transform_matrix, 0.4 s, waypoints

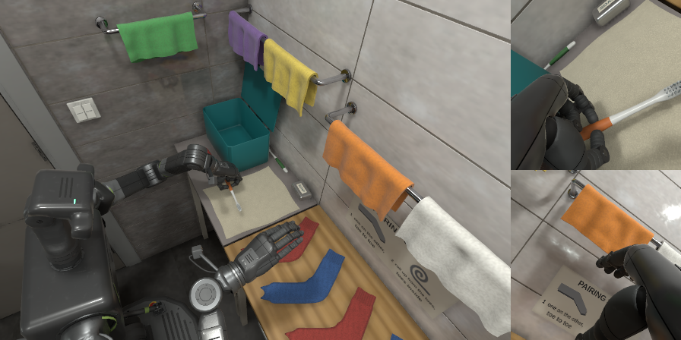R 532 -171 1092, 81 14 -57, 56 8 82, 96, tips 15 -12 123, 21 106 124, 4 106 125, -13 107 122, -28 104 102. L 542 216 888, -1 0 -100, -100 -1 1, 2, tips 17 -34 106, 19 -57 108, 6 -44 64, -10 -43 57, -22 -41 53. Base. Camera 310 -476 1755, 30 61 -73, 90 -44 0
right matrix: -0.159 0.561 0.812 0.532 0.987 0.082 0.137 -0.171 0.010 0.824 -0.567 1.092; gripper: 0.096; thumb: 0.015 -0.012 0.123; index: 0.021 0.106 0.124; middle: 0.004 0.106 0.125; ring: -0.013 0.107 0.122; little: -0.028 0.104 0.102
left matrix: 0.006 -1.000 -0.006 0.542 -1.000 -0.006 0.003 0.216 -0.003 0.006 -1.000 0.888; gripper: 0.002; thumb: 0.017 -0.034 0.106; index: 0.019 -0.057 0.108; middle: 0.006 -0.044 0.064; ring: -0.010 -0.043 0.057; little: -0.022 -0.041 0.053
base: 0.000 0.000 0.000

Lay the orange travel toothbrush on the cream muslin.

right matrix: -0.160 0.561 0.812 0.532 0.987 0.083 0.137 -0.171 0.010 0.824 -0.567 1.092
left matrix: -0.005 -1.000 -0.003 0.558 -1.000 0.005 0.004 0.184 -0.004 0.003 -1.000 0.864; gripper: 0.001; thumb: 0.018 -0.038 0.104; index: 0.019 -0.054 0.106; middle: 0.006 -0.045 0.064; little: -0.021 -0.041 0.053
